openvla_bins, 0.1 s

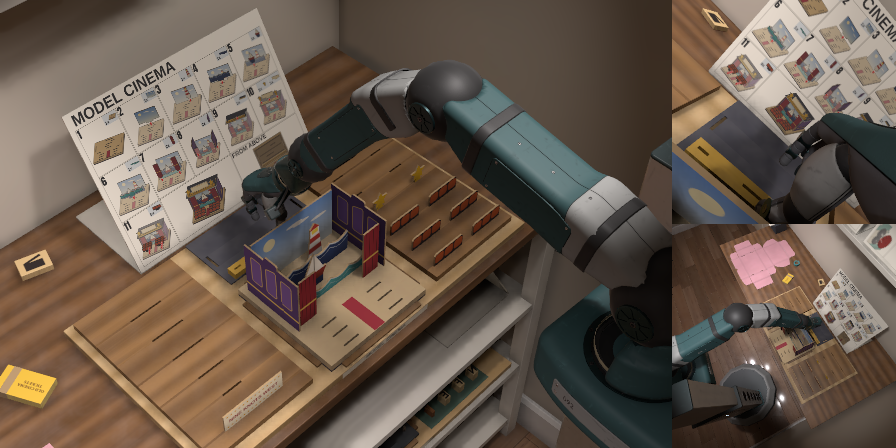R -117 -3 1793, 4 70 71, -71 -48 52, 30, tips 15 16 125, 15 77 125, 6 44 75. Base. Camera 1380, 0 -69 -73

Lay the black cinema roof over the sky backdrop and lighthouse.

128 132 132 128 128 128 79 128 128 128 128 128 128 128 128 128 128 128 128
